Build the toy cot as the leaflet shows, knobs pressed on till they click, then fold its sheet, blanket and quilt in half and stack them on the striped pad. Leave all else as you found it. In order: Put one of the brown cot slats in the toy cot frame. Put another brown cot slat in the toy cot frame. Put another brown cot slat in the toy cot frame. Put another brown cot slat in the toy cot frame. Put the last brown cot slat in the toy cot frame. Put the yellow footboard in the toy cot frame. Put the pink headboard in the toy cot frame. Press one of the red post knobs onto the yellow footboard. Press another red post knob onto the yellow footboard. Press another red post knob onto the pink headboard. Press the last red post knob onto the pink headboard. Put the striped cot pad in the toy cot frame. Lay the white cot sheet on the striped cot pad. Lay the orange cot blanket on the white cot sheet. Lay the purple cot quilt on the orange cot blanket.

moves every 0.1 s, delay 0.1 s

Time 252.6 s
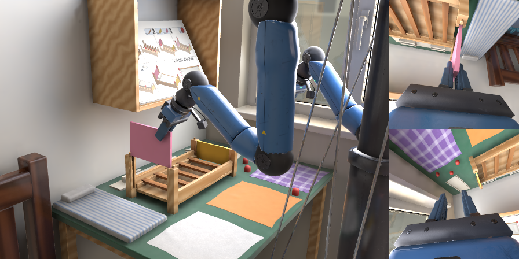C517 R584587620469584545417500444037e640589545 L475601557453582533442500419011e553589487

L499504500
L499505500
L499500500500500500500
L499499501
hold
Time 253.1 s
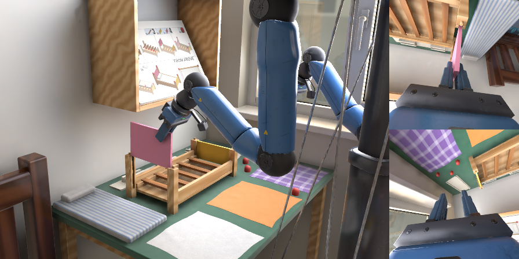C517 R584587620469584545417500444037e640589545 L475601557453582534442500419011e553589487

hold
L499500500500500500500
hold
hold
L500500500
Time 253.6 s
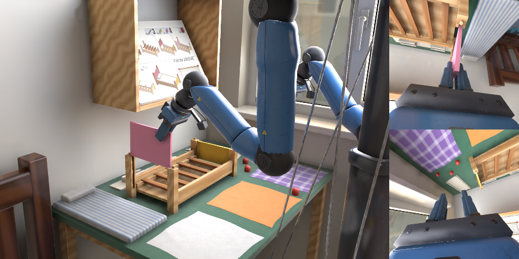C517 R584587620469584545417500444037e640589545 L475601557453582534442500419011e553589487

hold
L500501500
L500502500
L500502500
L500503500499500499500
hold
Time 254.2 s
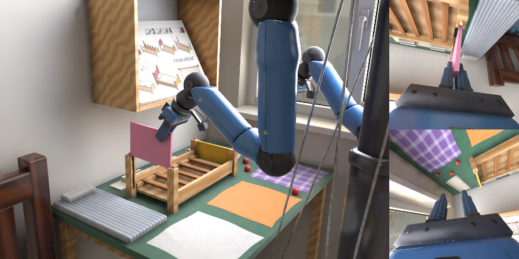C517 R584587620469584545417500444037e640589545 L475601557453582534442500419012e554589487

L499504500
L499505500
L499505501
L499506501
L498506501
L498500501500500500500
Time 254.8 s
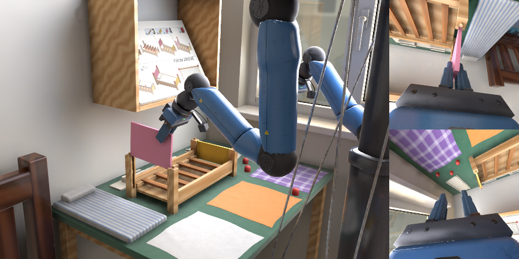C517 R584587619469584545417500444037e640589545 L476602556453581534442500419012e555589486

L498499502500500499500
hold
L498500501500500500500
hold
hold
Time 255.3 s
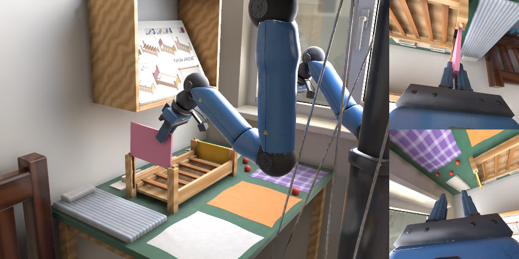C517 R584587620469584545417500444037e640589545 L476602556454582533442500419012e554589487

L499500501500500500500
L501500500
L501499499
L501498499
hold
